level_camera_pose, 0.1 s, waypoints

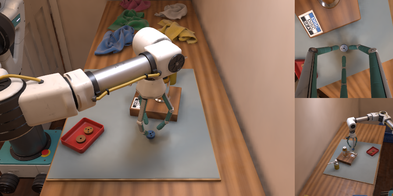R 7 600 587, -1 100 0, 50 1 -87, 39, tips 0 -26 200, 22 13 199, -23 13 199. Base. Camera 654, 0 63 77, 100 1 0
R502650397499600500550501413039t500500500i500500500m500500500 B500500500

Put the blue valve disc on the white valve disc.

R502655397499600500550500413039i499500500 B500499500
